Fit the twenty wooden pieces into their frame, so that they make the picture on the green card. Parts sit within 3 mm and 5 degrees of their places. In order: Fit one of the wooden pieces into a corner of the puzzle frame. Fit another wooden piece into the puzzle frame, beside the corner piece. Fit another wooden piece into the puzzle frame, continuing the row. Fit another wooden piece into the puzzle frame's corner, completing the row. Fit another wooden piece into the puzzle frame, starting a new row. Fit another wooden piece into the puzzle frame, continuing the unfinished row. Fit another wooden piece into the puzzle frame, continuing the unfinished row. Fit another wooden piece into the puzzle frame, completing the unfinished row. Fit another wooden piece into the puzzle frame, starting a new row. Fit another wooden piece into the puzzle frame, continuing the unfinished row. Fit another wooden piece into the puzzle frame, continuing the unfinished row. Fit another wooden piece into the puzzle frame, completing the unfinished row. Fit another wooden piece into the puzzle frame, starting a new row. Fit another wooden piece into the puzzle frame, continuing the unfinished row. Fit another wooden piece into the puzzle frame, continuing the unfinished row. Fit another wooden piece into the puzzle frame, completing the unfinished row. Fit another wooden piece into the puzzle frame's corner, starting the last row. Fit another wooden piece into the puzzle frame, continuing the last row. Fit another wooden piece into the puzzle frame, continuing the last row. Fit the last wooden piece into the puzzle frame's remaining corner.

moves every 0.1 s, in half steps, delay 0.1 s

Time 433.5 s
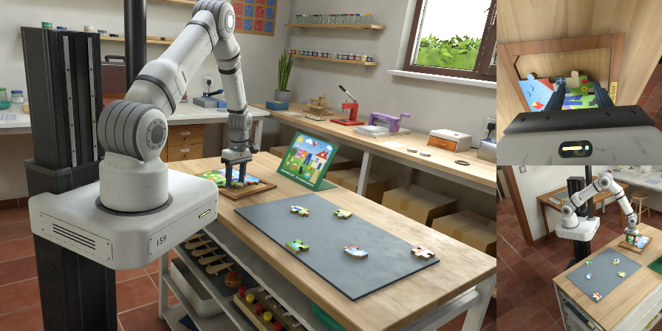C518 R498624565500600500430500428053e475490515

hold
hold
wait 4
R500488500
R502474496500500500489
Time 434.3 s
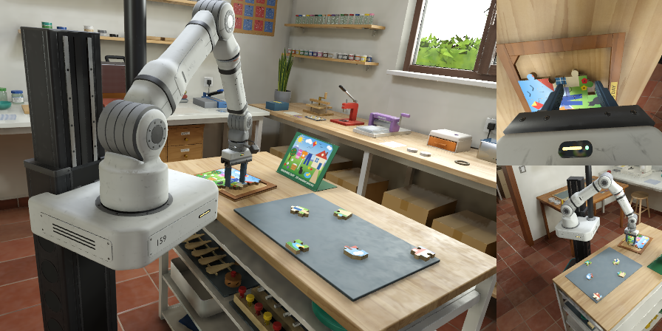C518 R498624564500600500430500428061e475490515

R508462484
R516458463
R531466430500498500500
R544478404
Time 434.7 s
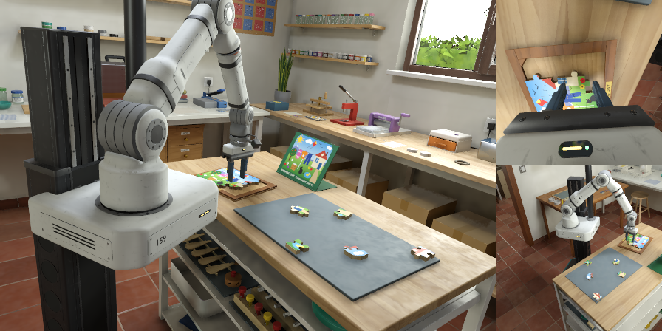C518 R500617560500600500430500428050e475483508

R552490388500500500500
R555496382500502500500
R554498379498504499500
R553498377498506499500
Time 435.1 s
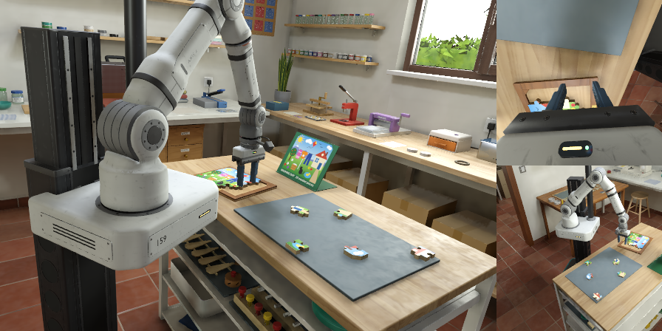C518 R510615536500600501430500428050e482476495

R554500379498506499500
R554500379500508500500
R554500379500510500500
R555500378498510499500
